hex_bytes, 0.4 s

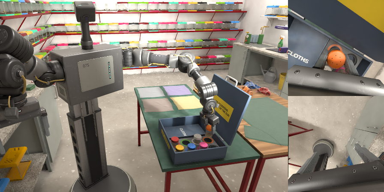R -355 360 470, 0 100 0, -73 0 -68, 110. L 403 685 990, 23 97 12, 47 0 -88, 45. Base. Camera 799, 0 42 91, 100 0 0

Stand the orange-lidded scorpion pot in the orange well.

8008008008008008000007C77FE8C1800800800ADC800800800
